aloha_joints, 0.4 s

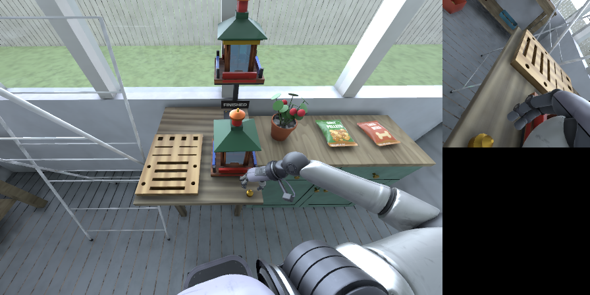R joints 133 99 29 129 -87 -47 -34, 353 -206 870, 0 0 -100, 50 87 0, 39, tips 13 14 105, 20 66 105, 5 65 105, -8 34 55. Torso joints 771. Base. Head -15 51. Camera 123 -23 1439, 61 -17 -78, -27 -96 0
[2.316, 1.723, 0.510, 2.258, -1.512, -0.821, -0.592, 0.48, 0.013, 0.014, 0.105, 0.020, 0.066, 0.105, 0.005, 0.065, 0.105, -0.008, 0.034, 0.055, 0.771, 0.000, 0.000, 0.000, -0.269, 0.890]

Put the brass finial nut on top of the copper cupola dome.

[2.287, 1.654, 0.427, 2.219, -1.513, -0.695, -0.618, 0.47, 0.013, 0.014, 0.105, 0.020, 0.065, 0.105, 0.005, 0.064, 0.105, -0.008, 0.034, 0.055, 0.771, 0.000, 0.000, 0.000, -0.268, 0.890]
